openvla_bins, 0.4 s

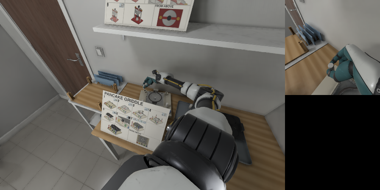R 14 -79 867, -65 62 43, -21 -70 68, 5, tips 15 32 124, 16 59 125, 7 45 62, -10 43 56, -22 42 51. Base. Head -49 46. Camera 1556, 0 -69 -72

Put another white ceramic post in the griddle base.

138 126 160 129 150 152 0 128 128 128 128 128 128 128 128 128 128 128 128 128 128 128 128 128 128 128 128
